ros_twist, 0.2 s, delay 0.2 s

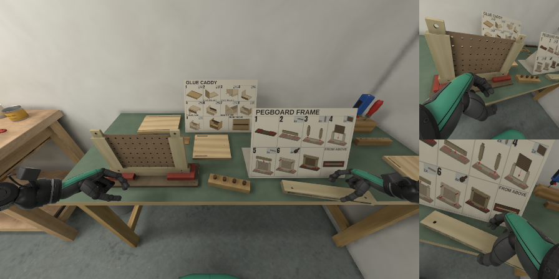R 401 -489 47, 4 38 -92, 99 -14 -2, 70, tips 15 4 124, 23 89 126, 6 89 125, -10 40 66, -22 39 59. L 336 274 140, -10 -74 -66, -99 6 9, 24, tips 15 -27 124, 24 -66 126, 7 -67 125, -10 -40 66, -22 -39 60. Base. Head 0 39. Camera 103 0 557, 75 0 -66, 0 -100 0

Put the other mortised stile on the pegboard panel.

right_twist: {linear: {x: -0.001, y: -0.004, z: -0.065}, angular: {x: -0.01, y: 0.02, z: -0.02}}
right_gripper: {position: 0.069}
right_thumb: {thumb_x: 0.000, thumb_y: 0.000, thumb_z: 0.000}
right_index: {index_x: 0.000, index_y: 0.000, index_z: 0.000}
right_middle: {middle_x: 0.000, middle_y: 0.000, middle_z: 0.000}
right_ring: {ring_x: 0.000, ring_y: 0.000, ring_z: 0.000}
right_little: {little_x: 0.000, little_y: 0.000, little_z: 0.000}
left_twist: {linear: {x: 0.000, y: 0.000, z: 0.000}, angular: {x: 0.00, y: 0.00, z: 0.00}}
left_gripper: {position: 0.025}
left_thumb: {thumb_x: 0.000, thumb_y: 0.000, thumb_z: 0.000}
left_index: {index_x: 0.000, index_y: 0.000, index_z: 0.000}
left_middle: {middle_x: 0.000, middle_y: 0.000, middle_z: 0.000}
left_ring: {ring_x: 0.000, ring_y: 0.000, ring_z: 0.000}
left_little: {little_x: 0.000, little_y: 0.000, little_z: 0.000}
cmd_vel: {linear: {x: 0.000, y: 0.000}, angular: {z: 0.00}}
head: {pan: 0.00, tilt: 0.00}
